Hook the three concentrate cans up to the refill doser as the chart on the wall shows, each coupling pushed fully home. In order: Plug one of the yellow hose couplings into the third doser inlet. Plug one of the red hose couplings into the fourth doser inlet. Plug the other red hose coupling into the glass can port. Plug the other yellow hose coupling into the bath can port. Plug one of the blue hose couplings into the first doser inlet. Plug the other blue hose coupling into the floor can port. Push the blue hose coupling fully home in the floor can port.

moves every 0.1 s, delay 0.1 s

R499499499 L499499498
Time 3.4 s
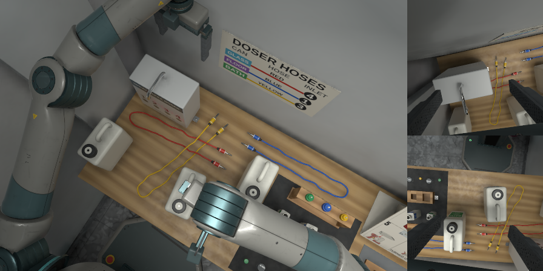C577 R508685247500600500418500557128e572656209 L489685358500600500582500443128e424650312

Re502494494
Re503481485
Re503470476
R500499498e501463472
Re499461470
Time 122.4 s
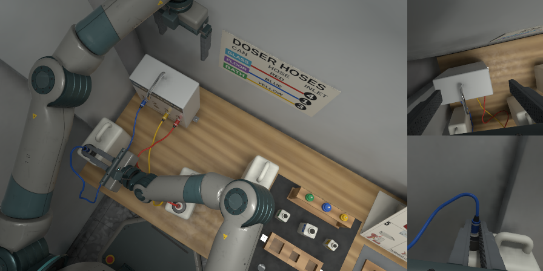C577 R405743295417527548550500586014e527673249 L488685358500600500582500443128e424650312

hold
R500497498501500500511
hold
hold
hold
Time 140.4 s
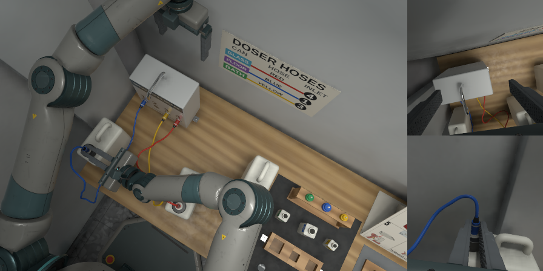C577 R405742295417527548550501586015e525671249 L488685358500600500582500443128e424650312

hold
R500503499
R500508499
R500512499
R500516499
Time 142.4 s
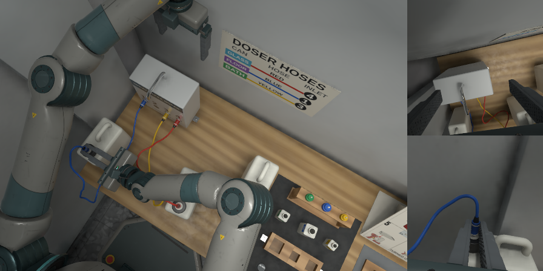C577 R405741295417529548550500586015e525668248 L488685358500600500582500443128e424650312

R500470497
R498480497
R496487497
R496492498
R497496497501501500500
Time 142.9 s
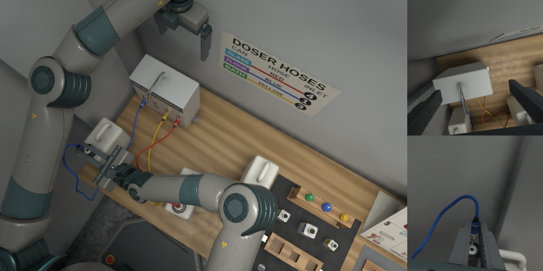C577 R404731295417528548551500586015e525661246 L488685358500600500582500443128e424650312

hold
hold
R500499498500500500500
Re500502500
hold
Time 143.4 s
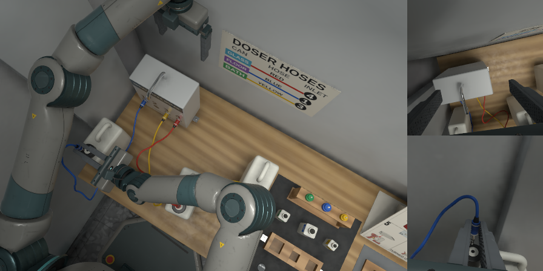C577 R403731294417528549551500586015e524659247 L488685358500600500582500443128e424650312

hold
hold
R502503499
R503508500
R504513501500500501500
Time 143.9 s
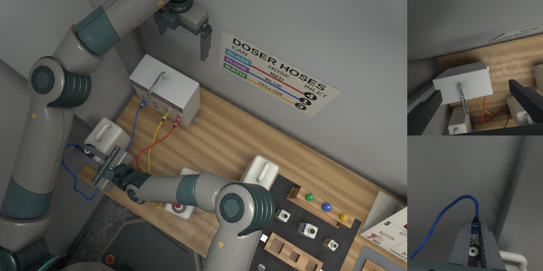C577 R404731295417528549551500586015e523659247 L488685358500600500582500443128e424650312

R502515500
R501516500
R500516499
R500517498
R500517498e502517503
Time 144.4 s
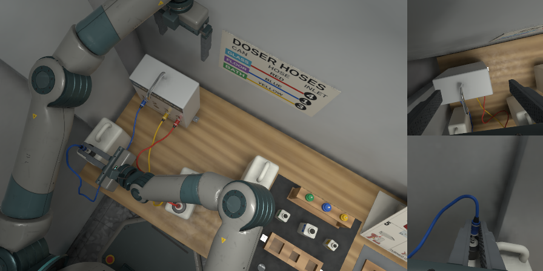C577 R404738295417527549551500586015e525666248 L488685358500600500582500443128e424650312

R500519498
R500520498
R500522499
R500523499
R500516499
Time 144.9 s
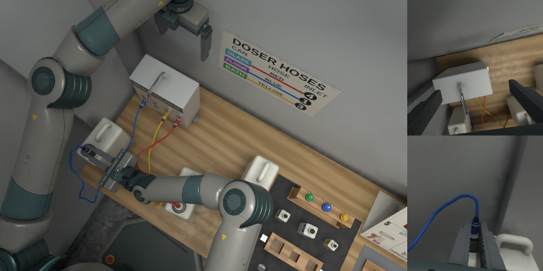C577 R404743295417524550551500586015e526673249 L489685357500600500582500443128e424650312

R500513499
R500506499
R500498499
R500496499
hold
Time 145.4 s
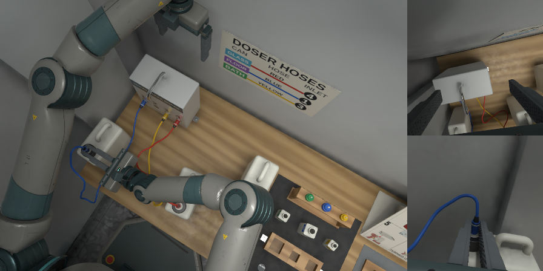C577 R404743295417525549551500586015e526675249 L488685358500600500582500443128e424650312

R500496498
hold
hold
hold
R500496498501500500511
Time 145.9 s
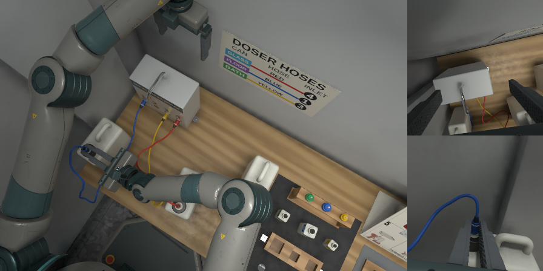C577 R404743295417527549551500586015e525671249 L488685358500600500582500443128e424650312

hold
hold
hold
hold
hold
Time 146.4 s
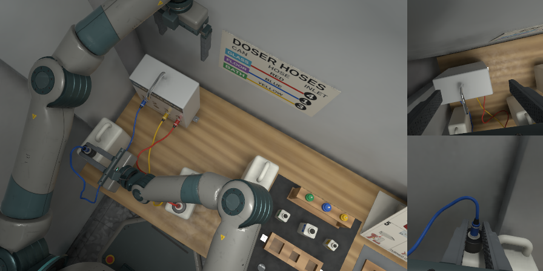C577 R404742295417527549551500586026e525670249 L488685358500600500582500443128e424650312

hold
hold
R500500498
R501500498499500500500
hold
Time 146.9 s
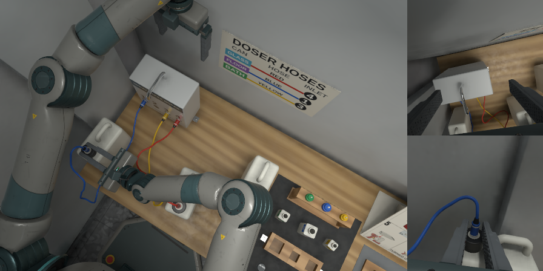C577 R404742295417527549551500586026e525671249 L488685358500600500582500443128e424650312

hold
hold
R500499498500500500474
hold
hold
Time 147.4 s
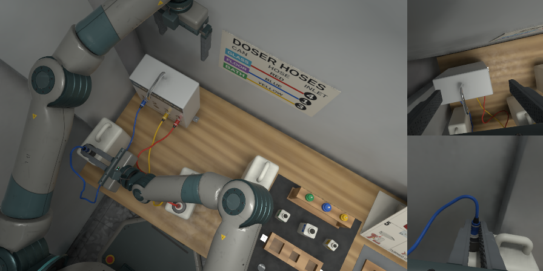C577 R405742295417527549551501586015e525671249 L488685358500600500582500443128e424650312

hold
hold
hold
R500504498
R500508498e501508501
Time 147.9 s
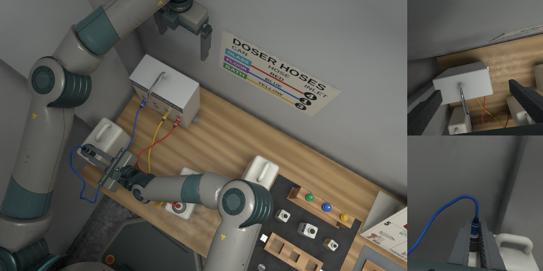C577 R405742295417527549551501586015e525671249 L488685358500600500582500443128e424650312

R500513498
R500516498
R500517499
R500516498
R500507498
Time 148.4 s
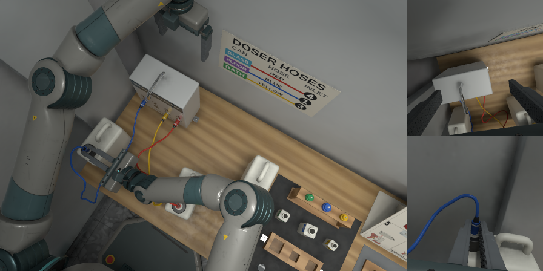C577 R405743295416523550551500586015e526675249 L489684357500600500582500443128e424650312

R500499498
R500498498
R500497498
hold
R500497498
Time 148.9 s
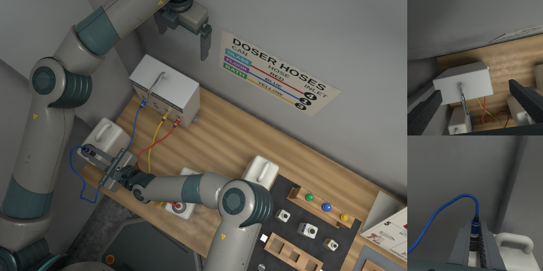C577 R405743295417527549551501586015e526672249 L488685358500600500582500443128e424650312

hold
hold
hold
hold
R500496498
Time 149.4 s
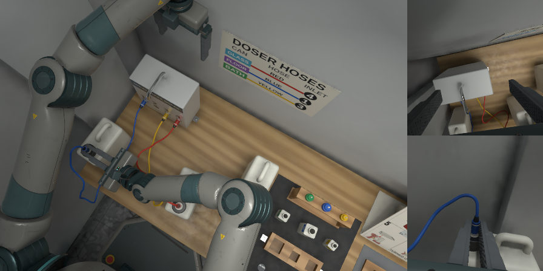C577 R405743295417528549551501586015e525671249 L488685358500600500582500443128e424650312

hold
hold
R500495498500500501511
hold
R501499497500500500500
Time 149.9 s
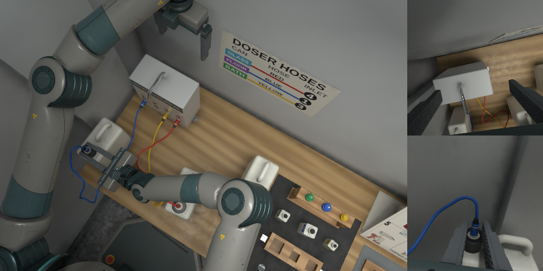C577 R404742295417527549551501586026e525670249 L488685358500600500582500443128e424650312

hold
hold
hold
hold
hold
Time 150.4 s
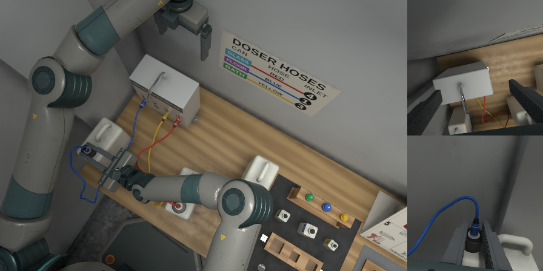C577 R405742295417527549551501586026e525670249 L488685358500600500582500443128e424650312

hold
hold
R500501499
hold
hold
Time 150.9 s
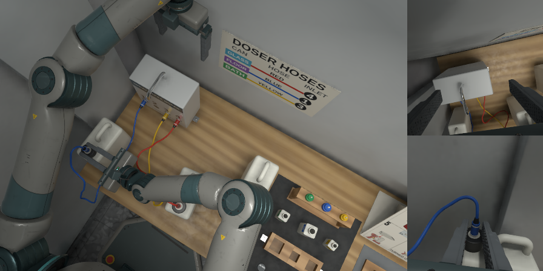C577 R405742295417528549551501586026e525670249 L488685358500600500582500443128e424650312

hold
hold
hold
R501498498
hold
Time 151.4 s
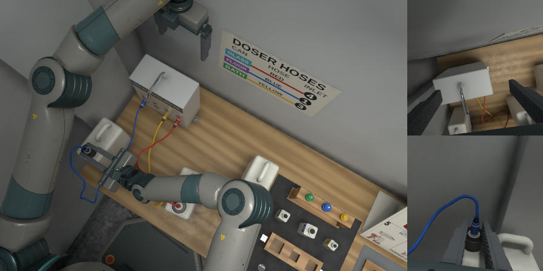C577 R405742295417528549551501586026e525671249 L488685358500600500582500443128e424650312

hold
hold
hold
R500499499500500500474
hold
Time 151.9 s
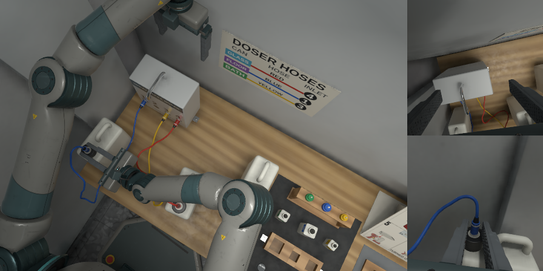C577 R405742295417528549551501586026e525670249 L488685358500600500582500443128e424650312

hold
hold
hold
hold
R500503498
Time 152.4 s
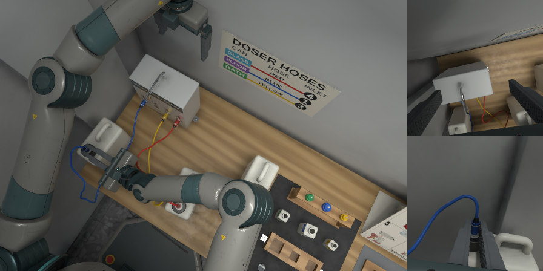C577 R405742295417528549551501586015e525670249 L488685358500600500582500443128e424650312

R500508498e499509502
R500512498
R500516499
R500517499
R500515498
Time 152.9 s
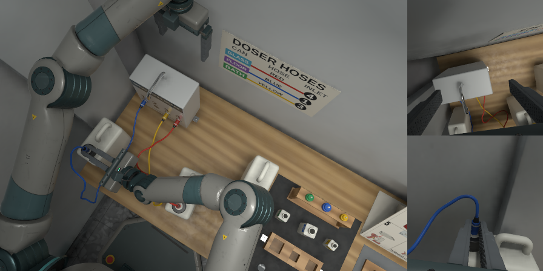C577 R405742295416524550551500586015e526673249 L489684357500600500582500443128e424650312

R500507498
R500499498
R500497498
hold
hold
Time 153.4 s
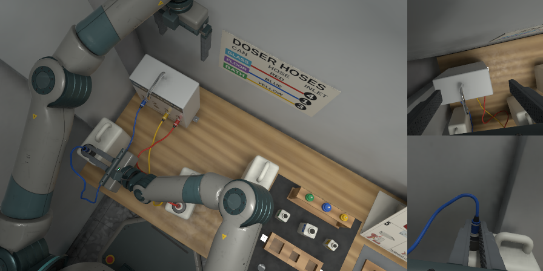C577 R405743295417527549551501586015e526673249 L488685358500600500582500443128e424650312

hold
hold
hold
hold
hold
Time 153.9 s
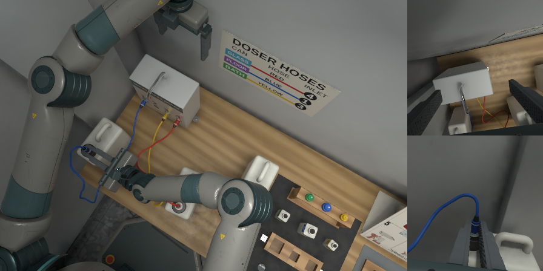C577 R405743295417528549551501586015e525670249 L488685358500600500582500443128e424650312

R501496498
R501495498
hold
hold
R501487498
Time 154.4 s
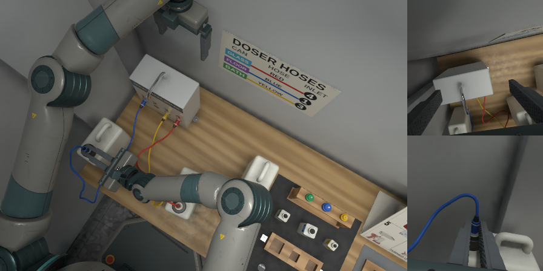C577 R405743295417529549551501586015e525670249 L488685358500600500582500443128e424650312

R501480498
R500471498e502480495
R500467497
R499468496
R497479495500499499500
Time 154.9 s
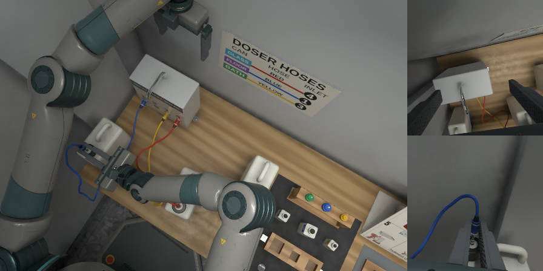C577 R405734295417527549551500586015e525663247 L488685357500600500582500443128e424650312

R496488497
hold
hold
hold
hold
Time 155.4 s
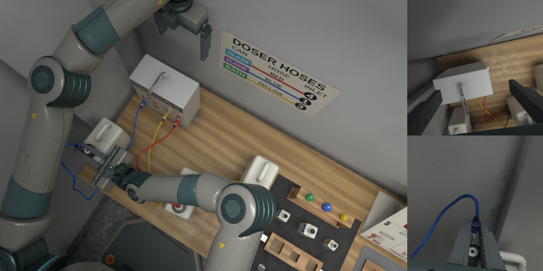C577 R404730294417528548550500586015e524658246 L488685358500600500582500443128e424650312

hold
hold
R500501498
hold
hold
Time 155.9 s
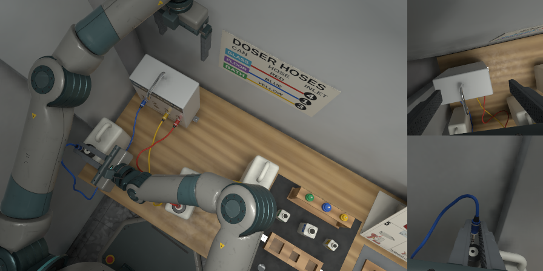C577 R404730294417529548550500586015e524658246 L488685358500600500582500443128e424650312

hold
R500499499
hold
hold
R501504500501500501500
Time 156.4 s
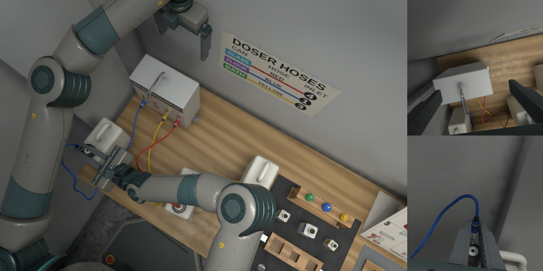C577 R404731294417529548550500586015e524658246 L488685358500600500582500443128e424650312

R502509501
R502514501501500502500
R502515501
R501516500
R501516499e501517503
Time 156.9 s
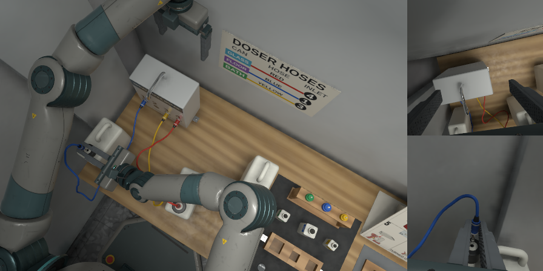C577 R404735295417527548550500586015e526664247 L488685358500600500582500443128e424650312

R501518498e500515503
R500523498e496515504
R500529499e496515504
R499523500e499515503
R500521499e498516503
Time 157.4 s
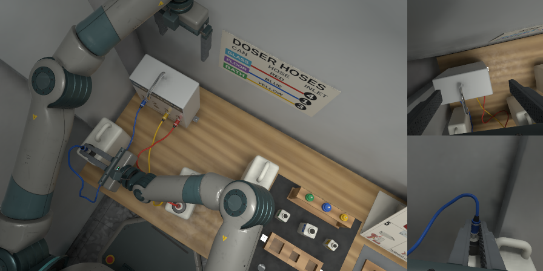C577 R405740295416524549550500587015e526671248 L488685358500600500582500443128e424650312

R499523499e497514503
R499517499e497508502
R499512499e498502501
R499506499
R499500499
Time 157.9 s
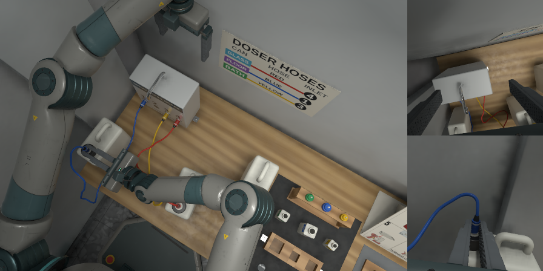C577 R405743295416523549550500586015e527676249 L489685357500600500582500443128e424650312

R499499499
hold
hold
hold
R499499499500500499519
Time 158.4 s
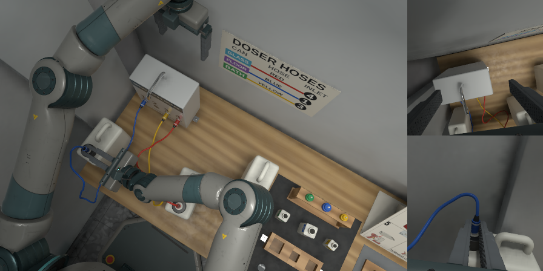C577 R405743295416526549550500586015e526673249 L488685358500600500582500443128e424650312

hold
hold
hold
hold
hold
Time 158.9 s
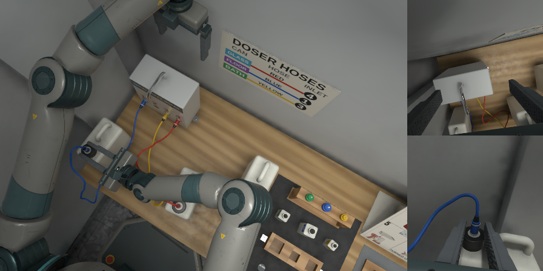C577 R404743295417526548550500586034e525672249 L488685358500600500582500443128e424650312

R507497495
R514494490
R526487481
R533479471500498500500e536482481
R533467462500495500500
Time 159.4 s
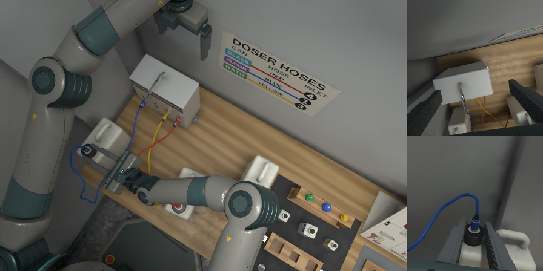C577 R409741292417527549550500586034e529671247 L488685358500600500582500443128e424650312

R527457455500492500500
R520451451500490500500
R515447449501489500500
R513448450500489500500
R512450453500489500500
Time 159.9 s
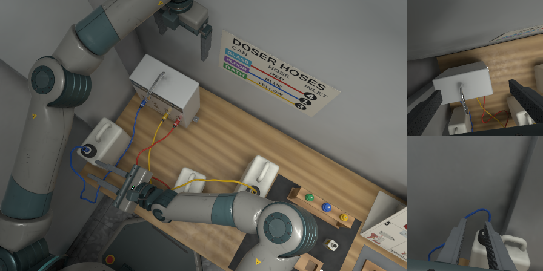C577 R419724275412527540541500591034e544657236 L488685358500600500582500443128e424650312

R510460461500491500500e532487469
R508470471e525494476
R504482482500496501500e517501486
hold
hold
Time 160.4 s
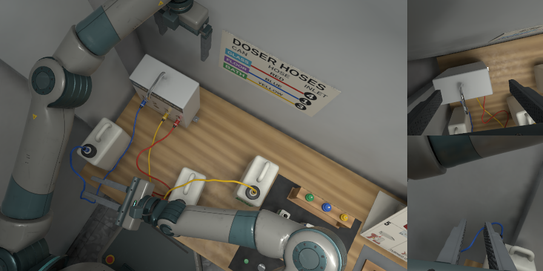C577 R423711262409527531532500595034e554649225 L489685358500600500582500443128e424650312

hold
hold
hold
hold
hold
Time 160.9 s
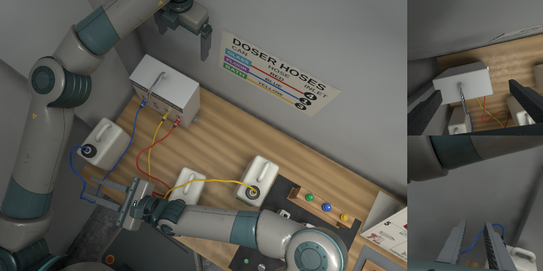C577 R423710262408526530532500595034e555649224 L488685358500600500582500443128e424650312

hold
hold
hold
hold
hold
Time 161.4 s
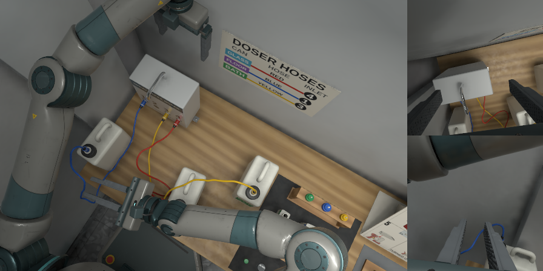C577 R423710262408526530532500595034e555649224 L488685358500600500582500443128e424650312

hold
hold
hold
hold
hold
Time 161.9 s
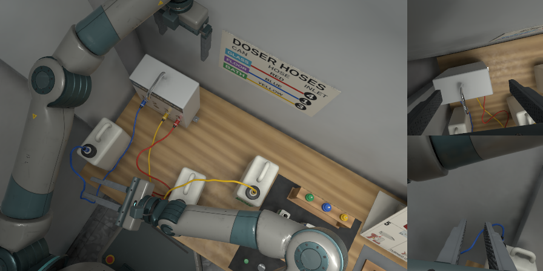C577 R423710262408526530532500595034e555649224 L488685358500600500582500443128e424650312

done
